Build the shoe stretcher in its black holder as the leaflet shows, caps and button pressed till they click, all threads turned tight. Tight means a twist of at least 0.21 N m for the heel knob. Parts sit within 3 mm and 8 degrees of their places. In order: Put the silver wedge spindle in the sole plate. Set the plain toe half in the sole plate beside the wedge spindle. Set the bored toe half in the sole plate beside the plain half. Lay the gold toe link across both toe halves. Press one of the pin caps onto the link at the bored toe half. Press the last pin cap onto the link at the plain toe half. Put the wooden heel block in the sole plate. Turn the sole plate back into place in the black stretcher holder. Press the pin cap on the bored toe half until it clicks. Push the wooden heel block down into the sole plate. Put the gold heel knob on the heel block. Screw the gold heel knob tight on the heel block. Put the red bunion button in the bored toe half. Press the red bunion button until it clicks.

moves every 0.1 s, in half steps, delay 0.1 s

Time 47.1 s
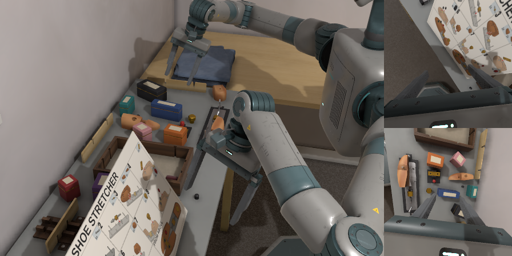C533 R492677605470595502408470527076e557638670 L516676442470595494423480561128e569636372

R492484488507490503500
R493486490507492503500
R497490495
hold
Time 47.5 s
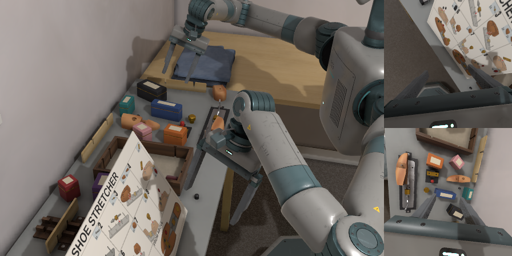C533 R491675603468595504408468521076e555637669 L516676442470595494423480561128e569636372

R502496499
hold
hold
R482510495
R461522488499500496503e474506479
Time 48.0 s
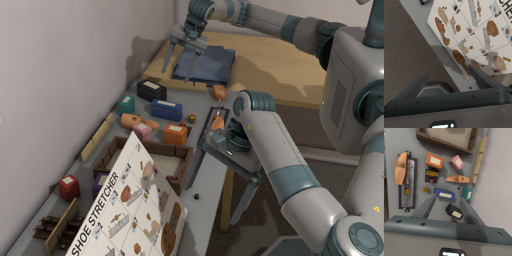C533 R490674602468594505408467519076e554637668 L516676442470595494423480561128e569636372

R436538483499498491500
R419548479499500484500
R410556476498500479500
R405560472496500476500
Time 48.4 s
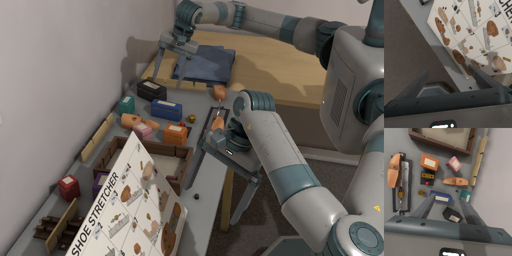C533 R481680600472596504406472519079e548638663 L516676442470595494423480561128e569635371

R402560472496500476500
R403560473495500474503
R411558475496500476500
R423554479497500478500
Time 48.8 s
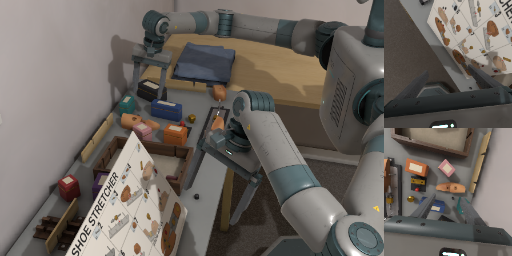C533 R464690595488599502403488520082e535641649 L516676442470595494423480561128e569635371

R440550482499500484500
R455546489
R471538493501500497500
R484530498
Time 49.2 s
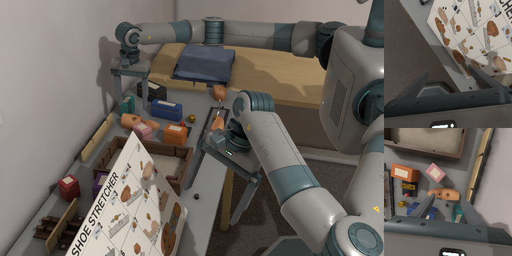C533 R451701592500600500402500520082e525644632 L515676441470595494423480561128e569635371

R496516501
hold
hold
hold
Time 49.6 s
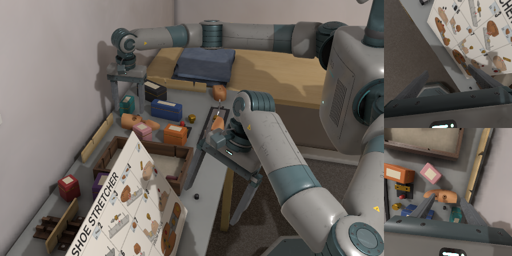C533 R450704591500600500402500520082e525645631 L516676442470595494423480561128e569635371

hold
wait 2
R502516503
R502534503498500501500
R503548505
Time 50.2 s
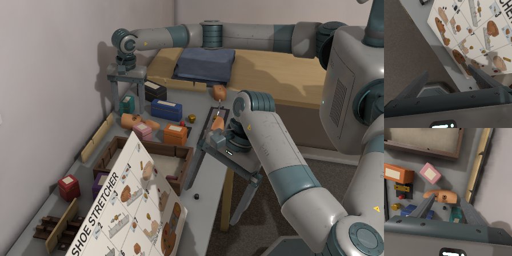C533 R450705592500600500402500520082e525645631 L516676442470595494423480561128e569635371

R502548503
R501542502
R503534501
R503526501
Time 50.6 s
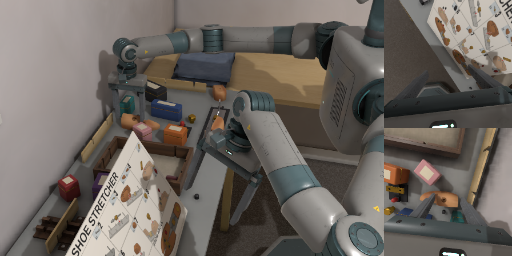C533 R450714592500600500402500520082e526649632 L516676442470595494423480561128e569635371

R503518501
R503510501
hold
hold
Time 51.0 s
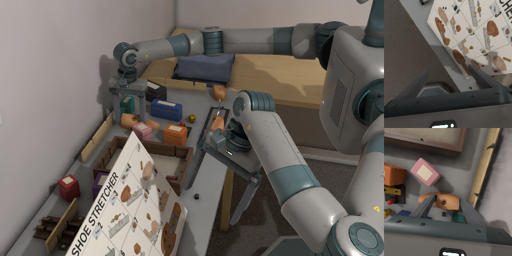C533 R450717592500600500402500520082e526651631 L516676442470595494423480561128e569635371

hold
R503498501500500500460
R503498501500500500460
R503498501500500500460
R501498502500500500490
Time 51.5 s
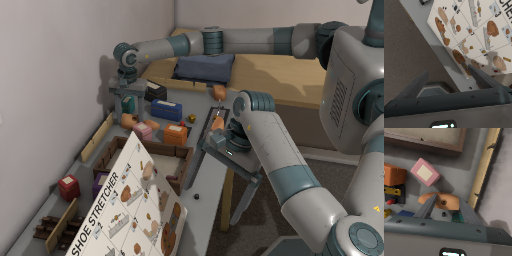C533 R450717592500600500402500520070e526651631 L516676442470595494423480561128e569635371

R501498502500500500490
R501498502500500500490
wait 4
R503470501
R504440499
R512404499
R525386498500504500500
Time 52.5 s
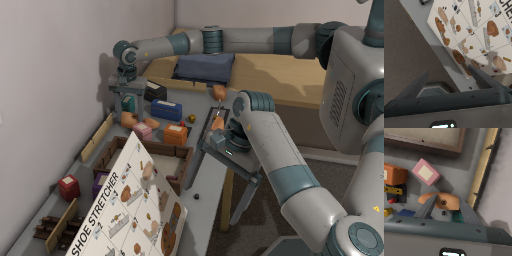C533 R450713592500600500402500520070e526649632 L515676442470595494423480561128e569635371

R553394496501518504500
R579416496498536508500
R590452495499552513500
R589476496496562512500
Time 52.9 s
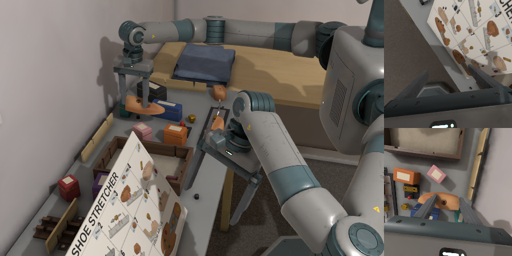C533 R457696591497600500404497529070e529642639 L516676441470595494423480561128e569635371

R586492496493568512500
R582498493492570510500
R584500492491570508500
R584500492492570506500
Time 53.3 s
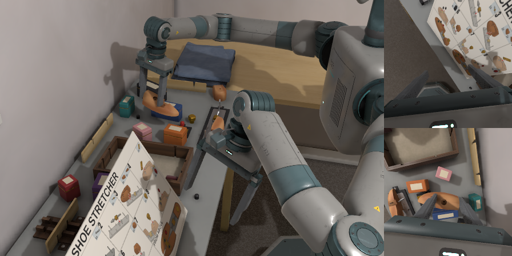C533 R473693590488599500426491567070e538645652 L516676442470595494423480561128e569635371

R585500494491570501500
R586500496491570497500e525502527
R588502495490570492500e521490524
R589500493491570489500e519490521
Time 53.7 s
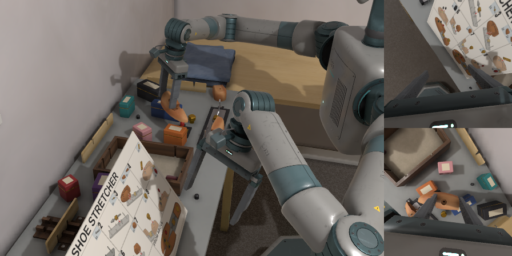C533 R486693589486599501455493589070e542647656 L516676442470595494423480561128e569635371

R589500493493570486500e515482519
R589500493494568484500e514480517
R592508494494564484500e516486516
R594518493496556486500e519500518
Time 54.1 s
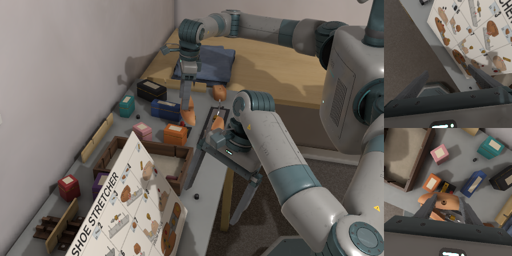C533 R501693588493600501495499600070e546644660 L516676442470595494423480561128e569635371

R582534493498538489500
R563544494498522494500
R537544497
R519538499
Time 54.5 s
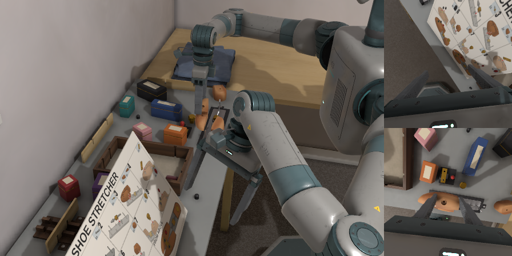C533 R515698587499600500521500598070e549645663 L516676442470595494423480561128e569635371

R507524500
hold
hold
hold
